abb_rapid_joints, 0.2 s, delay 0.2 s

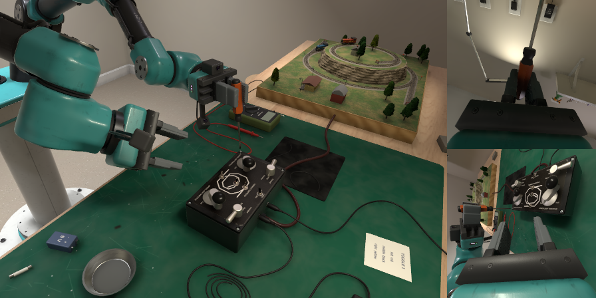R joints -1 63 37 37 47 156, 927 -160 149, 56 66 -50, 25 -71 -66, 44. L joints -16 66 58 -4 -31 -17, 963 4 198, 95 -31 5, 31 95 2, 17. Camera 1196 -489 465, -37 71 -60, 87 49 4
T_ROB_R: MoveAbsJ [-1.1,63.4,36.7,37.0,47.2,156.2], vmax, fine, tool0;
T_ROB_R: g_MoveTo 44.3;
T_ROB_L: MoveAbsJ [-16.2,66.3,58.2,-3.8,-31.3,-17.1], vmax, fine, tool0;
T_ROB_L: g_MoveTo 17.2;

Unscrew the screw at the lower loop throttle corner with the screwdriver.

T_ROB_R: MoveAbsJ [-1.1,63.4,36.7,37.1,47.2,156.1], vmax, fine, tool0;
T_ROB_L: MoveAbsJ [-10.7,66.7,60.1,-46.2,-35.6,14.5], vmax, fine, tool0;
T_ROB_L: g_MoveTo 0.0;
